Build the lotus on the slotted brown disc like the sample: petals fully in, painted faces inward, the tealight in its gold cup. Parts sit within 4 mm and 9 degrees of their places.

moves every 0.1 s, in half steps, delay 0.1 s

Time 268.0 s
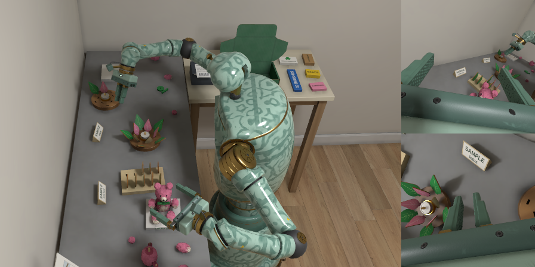C542 R432801615482584449416514553018e499769686 L488760463421507561561495579110e593791448

R553500381505452507500
R553500379503452507500
R553502381500456508500
R553504379500458508500
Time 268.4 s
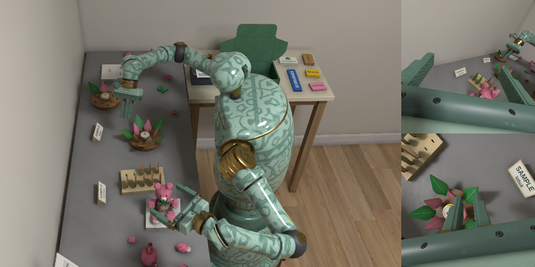C542 R441802593493585448404509526018e492769678 L488760463421507561561495579110e593791448

R553506379498458508500
R553510383499462506500
R553514383497464505500
R550516386497470505500
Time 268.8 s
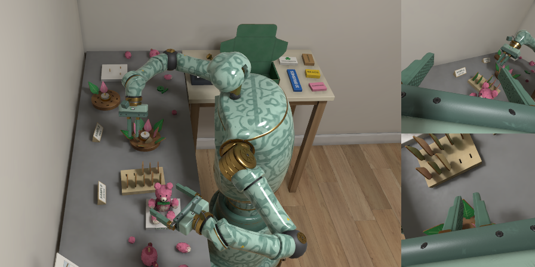C542 R454804565505585448400503494018e480771660 L488760463421507561561495579110e593791448

R545514399497476503500
R533512425497484503500
R521508453498492502500
R508504481
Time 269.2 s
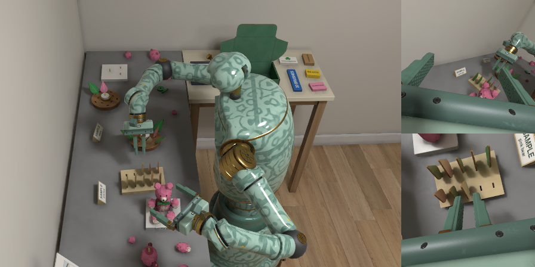C542 R461807549510584448402500481018e475772647 L488760463421507561561495579110e593791448

R503500497
hold
R500498500
R501506496
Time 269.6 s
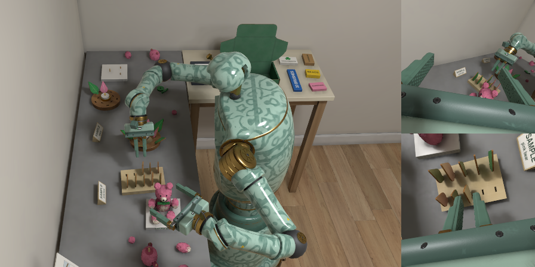C542 R462807548511584447402501481018e475773646 L488760463421507561561495579110e593791448

R502526490500498502500
R505542487
R505544485
R505536487498500500500
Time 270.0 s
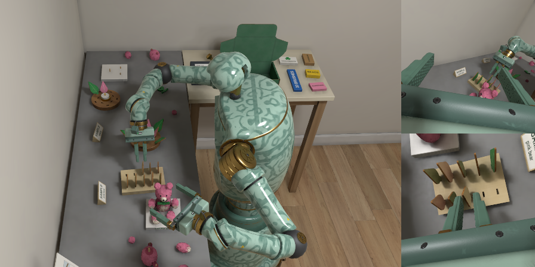C542 R462814545511584447402500480018e475777644 L488760463421507561561495579110e593791448

R502524492
R501516496
R500508498
hold
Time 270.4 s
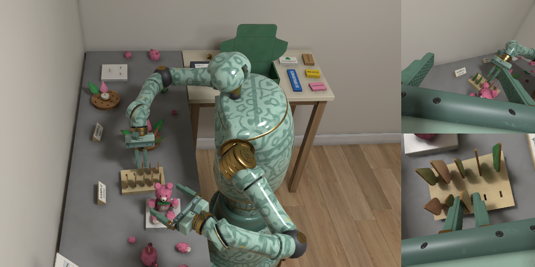C542 R462818544511584446402500480018e476779644 L488760463421507561561495579110e593791448

hold
R502498500500500500482
hold
hold
